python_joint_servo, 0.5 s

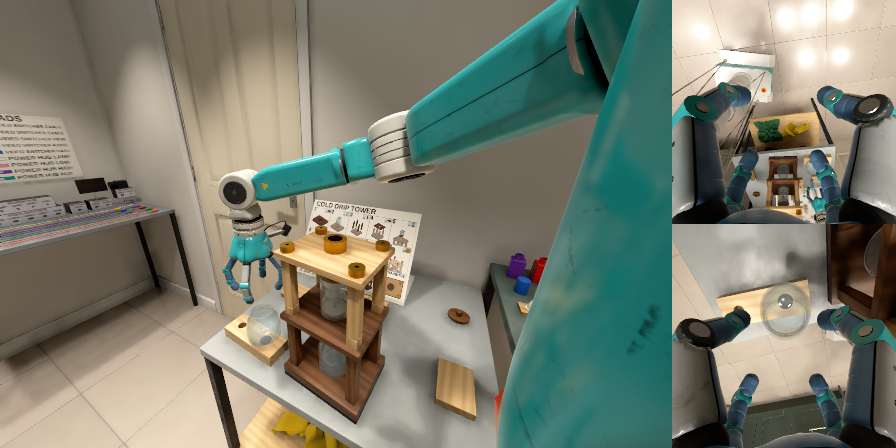R joints 59 42 -67 68 -105 77 85, 540 -279 190, 1 0 -100, -67 75 0, 78, tips 0 -46 123, 45 0 123, 0 45 123, -45 0 123. L joints 69 84 -32 128 -63 109 117, 307 320 534, 1 0 -100, 63 77 0, 77, tips 0 45 123, 45 0 123, 0 -46 123, -46 0 123. Torso joints 591. Base. Head -50 20. Camera 136 -71 486, 60 -72 -34, -77 -64 0
right.servo_j([1.035, 0.735, -1.164, 1.192, -1.837, 1.341, 1.477])
right.gripper.move(0.078)
right.move_thumb(0.000, -0.046, 0.123)
right.move_index(0.045, 0.000, 0.123)
right.move_middle(0.000, 0.045, 0.123)
right.move_ring(-0.045, 0.000, 0.123)
left.servo_j([1.204, 1.469, -0.553, 2.233, -1.097, 1.909, 2.048])
left.gripper.move(0.077)
left.move_thumb(0.000, 0.045, 0.123)
left.move_index(0.045, 0.000, 0.123)
left.move_middle(0.000, -0.046, 0.123)
left.move_ring(-0.046, 0.000, 0.123)
torso.move(0.591)
base.move(0.000, 0.000, 0.000)
head.move(-0.871, 0.348)

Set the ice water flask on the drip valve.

right.servo_j([1.005, 0.694, -1.180, 1.126, -1.859, 1.287, 1.451])
right.move_thumb(0.000, -0.045, 0.122)
right.move_index(0.046, 0.000, 0.123)
left.gripper.move(0.078)
